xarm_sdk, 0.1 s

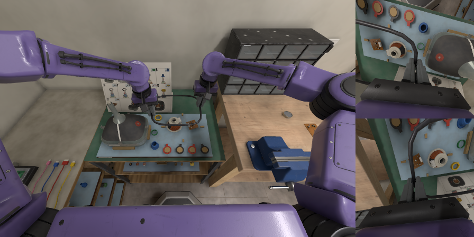R 548 -116 936, 0 9 -100, -4 100 9, 9. L 494 115 937, 1 -9 -100, -4 100 -9, 9. Base. Camera 123 -1 1401, 58 -1 -81, -1 -100 0
right.set_servo_cartesian([548.0, -116.1, 936.2, 174.8, 0.3, -177.7])
right.set_gripper_position(80)
left.set_servo_cartesian([493.9, 114.8, 937.3, -174.8, 0.3, -177.8])
left.set_gripper_position(80)
base.move(0.0, 0.0, 0.0)

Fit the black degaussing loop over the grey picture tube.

right.set_servo_cartesian([541.9, -65.7, 1012.8, 166.8, 0.2, -177.8])
right.set_gripper_position(3)
left.set_servo_cartesian([487.8, 167.5, 1012.9, -167.3, -0.1, -177.3])
left.set_gripper_position(3)
base.move(-0.1, 0.0, 0.0)
